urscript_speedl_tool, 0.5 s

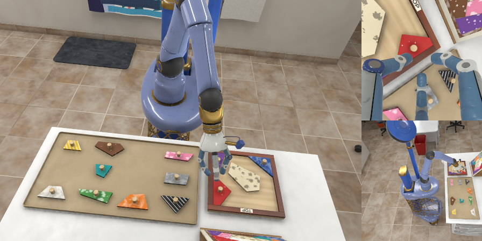R 172 780 526, 16 87 -47, -89 -8 -45, 36, tips 0 -26 146, 22 13 146, -23 13 147. Base. Camera 1788, 5 72 70, 100 -7 0

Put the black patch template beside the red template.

speedl(in_tool([-0.034, 0.230, 0.070, -0.04, -0.79, 0.52]), a=5)
rq_move(191)
set_thumb([0.000, 0.000, 0.000])
set_index([0.000, 0.000, 0.000])
set_middle([0.000, 0.000, 0.000])
set_base([0.000, 0.000, 0.000])
